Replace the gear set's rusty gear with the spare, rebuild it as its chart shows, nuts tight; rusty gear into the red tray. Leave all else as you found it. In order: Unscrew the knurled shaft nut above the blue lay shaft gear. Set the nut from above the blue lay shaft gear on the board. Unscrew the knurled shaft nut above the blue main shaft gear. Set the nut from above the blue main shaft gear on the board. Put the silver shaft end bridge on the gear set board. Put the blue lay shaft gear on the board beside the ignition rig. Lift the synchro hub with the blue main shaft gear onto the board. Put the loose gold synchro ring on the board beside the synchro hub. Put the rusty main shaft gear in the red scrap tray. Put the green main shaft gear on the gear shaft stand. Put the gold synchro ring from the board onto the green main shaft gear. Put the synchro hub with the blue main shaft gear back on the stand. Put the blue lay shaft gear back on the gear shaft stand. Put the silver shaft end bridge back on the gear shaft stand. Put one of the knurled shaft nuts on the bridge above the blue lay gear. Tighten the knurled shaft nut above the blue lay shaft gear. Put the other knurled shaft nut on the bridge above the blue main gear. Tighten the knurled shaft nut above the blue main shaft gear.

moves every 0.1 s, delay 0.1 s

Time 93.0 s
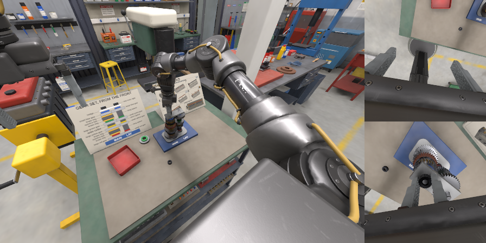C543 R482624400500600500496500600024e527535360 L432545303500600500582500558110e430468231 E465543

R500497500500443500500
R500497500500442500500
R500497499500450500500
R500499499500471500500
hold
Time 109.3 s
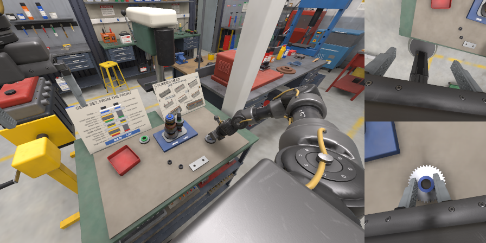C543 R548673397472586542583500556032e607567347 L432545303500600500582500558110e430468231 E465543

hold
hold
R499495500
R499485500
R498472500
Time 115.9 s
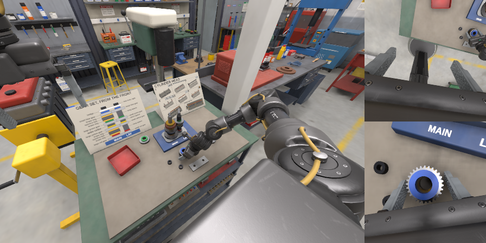C543 R502677366455586522544500590074e584578357 L432545303500600500582500558110e430468231 E465543

R500495500
R500485500
R500473500500501500500
R500461500500503499500
R498452505500508499500
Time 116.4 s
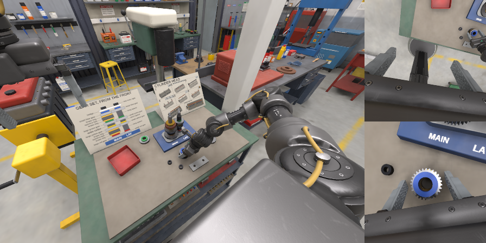C543 R502669365455586522545500589074e586575357 L432546303500600500582500558110e430468231 E465543

R492445515500516500500e492468508
R487444526500523500487e478466512
R482446535500527499500e463465515
R480453539500526499500e459468515
R479460539500522500500e460470512
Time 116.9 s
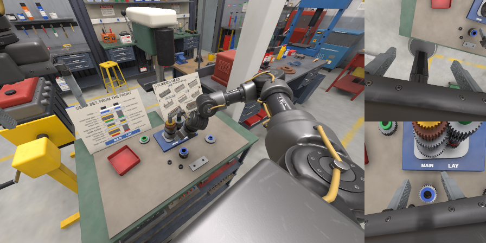C543 R496642377465586536572500570061e580559361 L432545303500600500582500558110e430468231 E465543

R480477536500515499500e465482507
R479496535500508499500
R479510533
R481516530
R485515524
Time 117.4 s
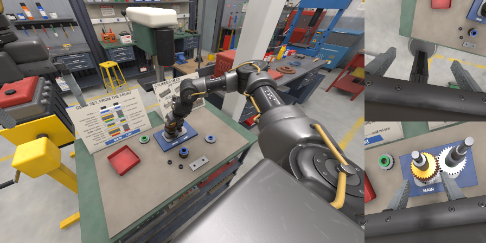C543 R486637395472587541583500555061e563553365 L432545303500600500582500558110e430468231 E465543

R488512518
R491508511
R496504505
hold
hold
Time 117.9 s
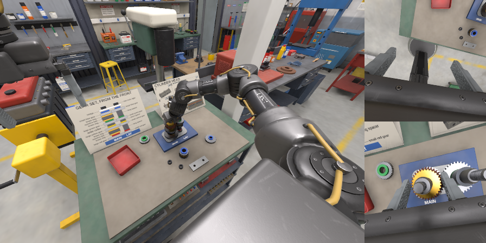C543 R481641401472587541583500556061e557557366 L432545303500600500582500558110e430468231 E465543

hold
R500500500500500500460
R500500500500500500460
R500499499500500500460
R500499499500500500460
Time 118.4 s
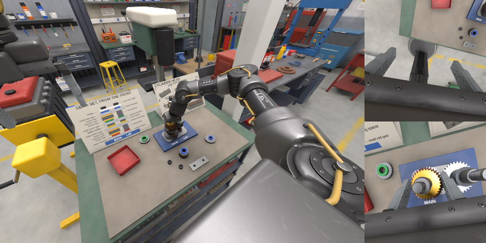C543 R481641401472587541583500556056e557557365 L432545303500600500582500558110e430468231 E465543

R500498500500500500490
R500490500500500500490
R500478499500500500490
R500468499
R500462499
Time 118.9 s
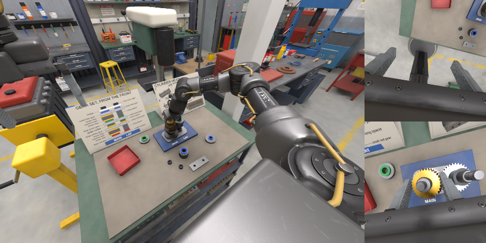C543 R481636401472587541583500556055e558555365 L432545303500600500582500558110e430468231 E465543

R500459499e502475499
R501460499e503474498
R505464498
R512470497
R526481494
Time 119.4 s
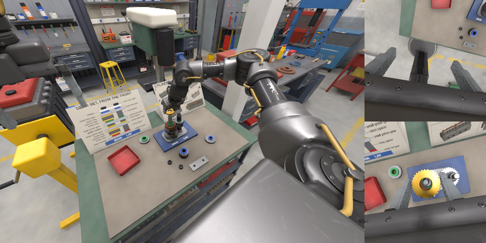C543 R482618401472587541583500556055e560544365 L432546303500600500582500558110e430468231 E465543

R542493489
R555505485
R560513482
R553529480500499500500
R541544479e540523486
